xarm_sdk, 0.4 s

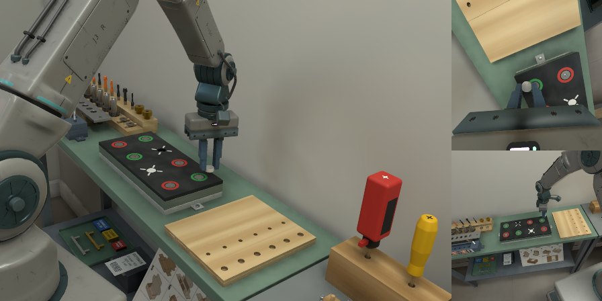R 580 83 82, 0 0 -100, -87 49 0, 20. Base. Camera -146 -526 552, 72 56 -42, 63 -77 6
arm.set_servo_cartesian([580.1, 82.6, 82.0, 180.0, -0.3, -119.6])
arm.set_gripper_position(154)
base.move(0.0, 0.0, 0.0)

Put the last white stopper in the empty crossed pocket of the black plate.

arm.set_servo_cartesian([586.6, 126.0, 82.3, 179.8, -0.4, -136.5])
arm.set_gripper_position(93)
